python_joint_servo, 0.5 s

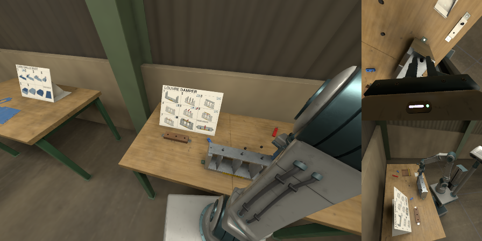R joints 28 3 -23 126 1 51 13, 288 -268 177, 0 0 -100, -90 -43 0, 20. Torso joints 464. Base. Camera 5 154 680, 72 3 -69, 4 -100 0
arm.servo_j([0.484, 0.057, -0.393, 2.201, 0.025, 0.891, 0.232])
arm.gripper.move(0.020)
torso.move(0.464)
base.move(0.000, 0.000, 0.000)

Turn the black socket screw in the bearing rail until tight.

arm.servo_j([0.527, 0.053, -0.348, 2.205, 0.021, 0.886, -0.898])
